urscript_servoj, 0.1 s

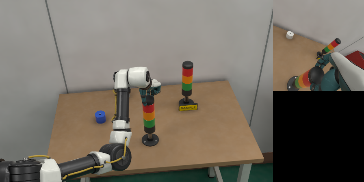R joints 49 49 84 33 -96 13, 527 -570 1081, 0 0 -100, 91 -41 0, 48, tips 15 15 124, 25 77 125, 6 80 125, -10 40 66, -22 39 59. Torso joints 325. Base. Camera -618 -553 2021, 79 2 -61, -2 -100 -6
servoj([0.8599, 0.8469, 1.4591, 0.5787, -1.6761, 0.2330])
rq_move(127)
set_thumb([0.015, 0.015, 0.124])
set_index([0.025, 0.077, 0.125])
set_middle([0.006, 0.080, 0.125])
set_ring([-0.010, 0.040, 0.066])
set_little([-0.022, 0.039, 0.059])
set_torso([0.325])
set_base([0.000, 0.000, 0.0000])

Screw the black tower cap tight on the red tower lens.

servoj([0.9354, 0.6740, 1.3930, 0.1089, -1.7961, 0.5720])
rq_move(170)
set_thumb([0.016, 0.024, 0.124])
set_index([0.023, 0.071, 0.125])
set_middle([0.006, 0.075, 0.124])
set_ring([-0.010, 0.040, 0.063])
set_little([-0.021, 0.040, 0.056])
set_base([0.000, 0.000, -0.0003])
